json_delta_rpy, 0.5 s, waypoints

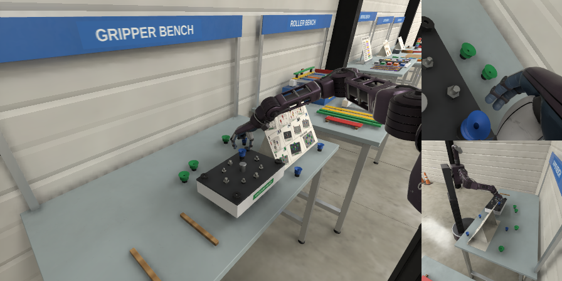R 382 -519 171, 0 0 -100, 92 -38 0, 46, tips 12 10 104, 20 69 105, 5 68 105, -8 34 55, -18 33 50. Base. Camera 556 276 635, -5 -88 -47, -100 7 -3

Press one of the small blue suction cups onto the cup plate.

{"arm": {"position": {"x": 0.0, "y": 0.1, "z": -0.1}, "grip": 0.19, "thumb": {"thumb_x": 0.0, "thumb_y": 15.0, "thumb_z": 0.1}, "index": {"index_x": 0.0, "index_y": -16.1, "index_z": 0.1}, "middle": {"middle_x": 0.0, "middle_y": -16.2, "middle_z": 0.1}, "little": {"little_x": 0.1, "little_y": 0.0, "little_z": 0.2}}, "base": {"forward": 0.2, "left": 0.0, "turn_left": 0.0}}
